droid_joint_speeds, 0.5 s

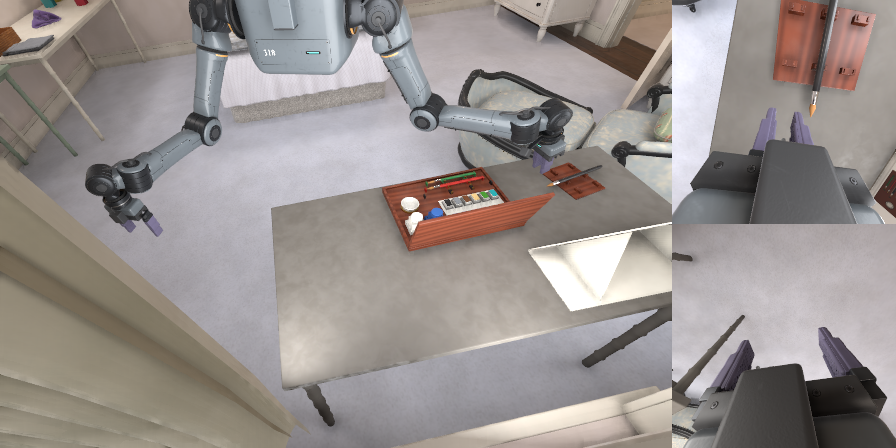R joints 22 13 7 77 41 -105 -51, 519 -439 67, 0 0 -100, 0 -100 0, 94. L joints -7 22 71 83 43 -92 8, 50 782 69, -15 23 -96, 86 52 -1, 24. Torso joints 447. Base. Camera 992 375 789, -62 -22 -75, -23 97 -9

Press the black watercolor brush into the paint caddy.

[0.00, 0.00, 0.00, 0.00, 0.00, 0.00, 0.00, 0.00, 0.34, 0.71, 0.36, -1.20, -0.38, 0.41, 0.02, 0.75, 0.000, 0.000, 0.000, 0.000]
